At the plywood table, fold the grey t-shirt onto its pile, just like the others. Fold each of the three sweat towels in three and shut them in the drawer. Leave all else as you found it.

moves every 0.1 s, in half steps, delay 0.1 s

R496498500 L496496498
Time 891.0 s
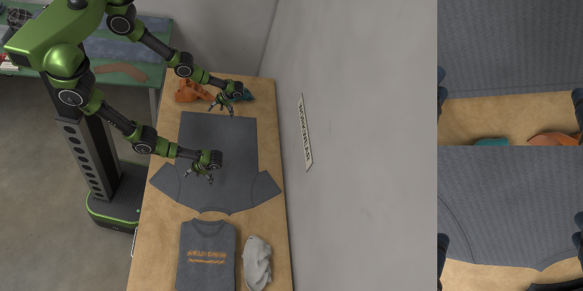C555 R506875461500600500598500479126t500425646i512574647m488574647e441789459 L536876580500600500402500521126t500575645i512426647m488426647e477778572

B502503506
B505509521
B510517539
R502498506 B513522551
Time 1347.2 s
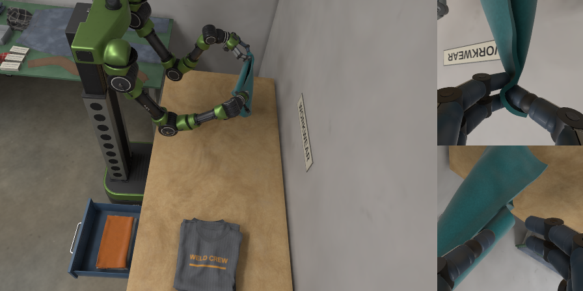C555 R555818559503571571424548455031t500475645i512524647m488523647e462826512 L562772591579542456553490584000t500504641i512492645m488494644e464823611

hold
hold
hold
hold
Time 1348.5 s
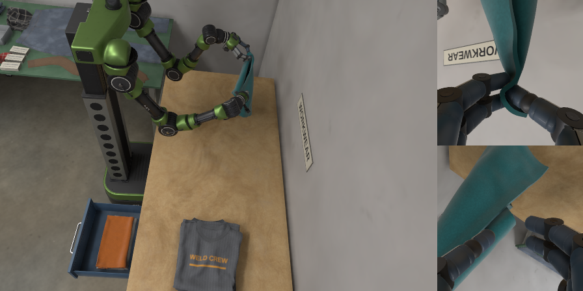C555 R555818559503571571424548455031t500475645i512524647m488523647e462826512 L562772591579542456553490584000t500504641i512492645m488494644e464823611

hold
hold
hold
hold
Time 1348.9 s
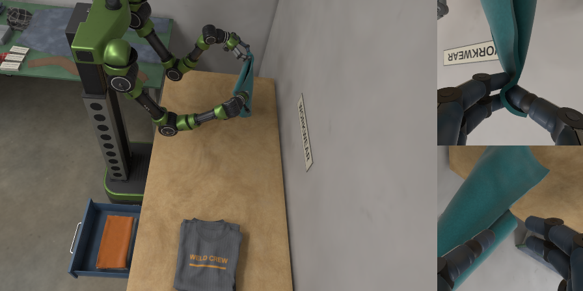C555 R555818559503571571424548455031t500475645i512524647m488523647e462826512 L562772591579542456553490584000t500504641i512492645m488494644e464823611

hold
hold
hold
hold
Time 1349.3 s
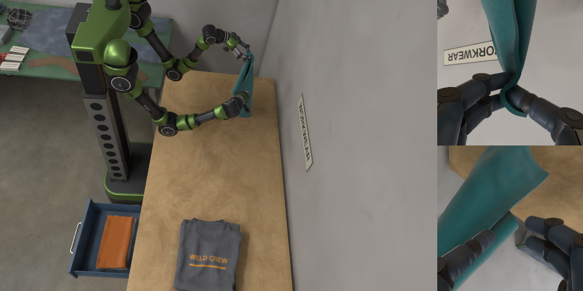C555 R555818559503571571424548455031t500475645i512524647m488523647e462826512 L562772591579542456553490584000t500504641i512492645m488494644e464823611

hold
hold
hold
hold
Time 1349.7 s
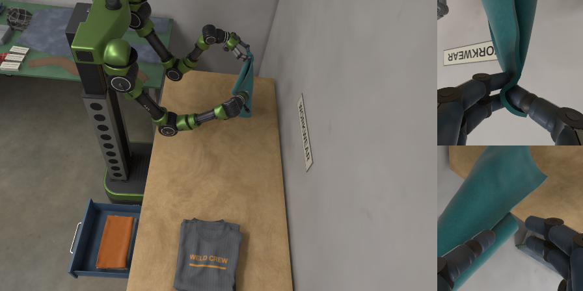C555 R555818559503571571424548455031t500475645i512524647m488523647e462826512 L562772591579542456553490584000t500504641i512492645m488494644e464823611

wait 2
R496498499 L498498502498498500500
R494498497499500496500 L498498502496496499500
R493500495497498491500 L498498500492492501500
R490502490496498487500 L498500500487490502500
